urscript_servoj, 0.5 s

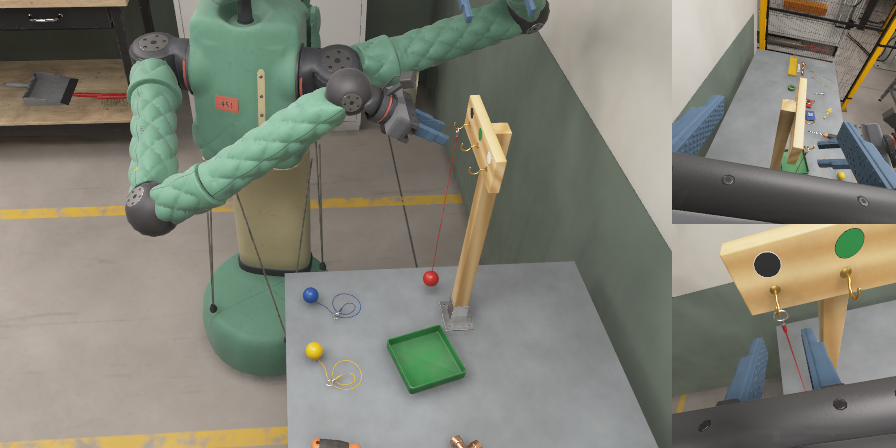R joints 84 -12 -56 96 -99 63 5, 504 492 511, -14 87 -47, 99 16 0, 34. L joints 68 116 -10 126 -85 75 35, 393 581 718, 90 22 -38, 21 -98 -8, 110. Torso joints 663. Camera 1574 376 1279, -71 -6 -70, -10 100 2
servoj([1.4615, -0.2036, -0.9811, 1.6732, -1.7259, 1.1036, 0.0790]) # right
rq_move(176) # right
servoj([1.1851, 2.0172, -0.1723, 2.2056, -1.4863, 1.3093, 0.6063]) # left
rq_move(0) # left
set_torso([0.663])

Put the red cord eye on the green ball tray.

servoj([1.4537, -0.2404, -1.0114, 1.6330, -1.7486, 1.0763, 0.0699]) # right
rq_move(203) # right
servoj([1.1839, 2.0172, -0.1708, 2.2060, -1.4863, 1.3095, 0.6069]) # left
